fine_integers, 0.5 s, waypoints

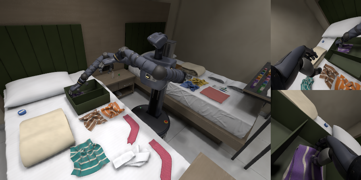R 574 -581 623, 14 -3 -99, 97 -22 14, 30, tips 15 24 125, 21 69 125, 4 70 125, -13 70 121, -27 72 110. L 456 -237 982, 19 -17 -97, -71 66 -25, 38, tips 15 -20 125, 21 -74 125, 4 -74 125, -13 -74 122, -28 -76 109. Base. Camera 1055 478 1437, -68 -47 -56, -60 79 7
57449,-58109,62307,23634,18941,1297,3041,1494,2430,12455,2085,6937,12512,441,7006,12535,-1260,7023,12150,-2745,7236,10963,45612,-23743,98178,-12131,27630,-3523,3841,1508,-2012,12457,2103,-7352,12527,385,-7356,12534,-1283,-7374,12205,-2776,-7563,10935,0,0,0

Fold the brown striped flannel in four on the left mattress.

58464,-58286,62757,22749,18214,2599,3071,1529,2511,12411,2075,7011,12548,444,7074,12514,-1279,6965,12135,-2766,7299,10979,45616,-23665,98141,-12121,27642,-3509,3829,1524,-1985,12464,2136,-7380,12515,383,-7351,12537,-1272,-7299,12149,-2812,-7626,10939,-55,2,-2
